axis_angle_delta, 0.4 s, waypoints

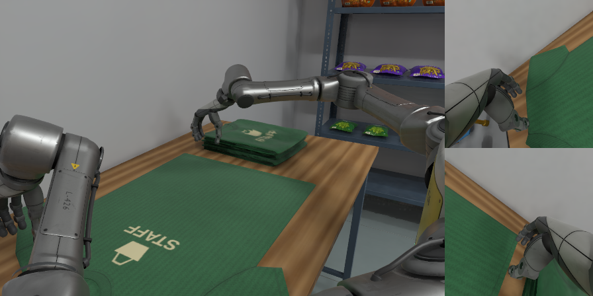R 777 -338 90, 0 0 -100, 100 0 0, 58, tips 13 14 134, 25 89 136, 6 88 135, -11 89 131. L 775 286 89, -1 0 -100, -100 0 1, 58, tips 13 -14 134, 25 -87 135, 6 -88 135, -11 -88 131. Base. Camera 164 565 475, 49 -80 -36, -85 -52 0

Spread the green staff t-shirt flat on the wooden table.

right position: 0.7 0.0 -5.0; rotation: -0.22 -0.97 -0.12 0.2; gripper: 4.2; thumb: 0.1 1.5 -0.2; index: -0.1 -1.0 -0.1; middle: 0.0 -0.7 0.0; ring: 0.0 -0.6 0.0
left position: 0.8 0.0 -5.0; rotation: -0.64 -0.75 0.19 0.1; gripper: 4.7; thumb: 0.1 -0.8 0.0; index: 0.0 0.6 0.0; middle: 0.0 0.4 0.0; ring: 0.0 0.5 0.0
base: 0.0 0.0 0.0
